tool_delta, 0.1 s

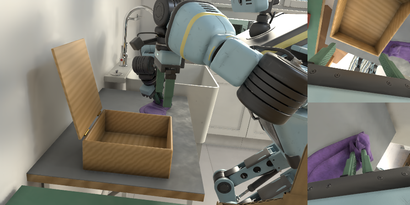R 57 372 1049, 37 81 46, 50 -59 63, 14. L 44 212 640, 0 100 0, -14 0 99, 109. Base. Camera 404, 3 35 94, 100 -9 0

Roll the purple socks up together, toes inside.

R501494489504500500508 L500500500 B500500500
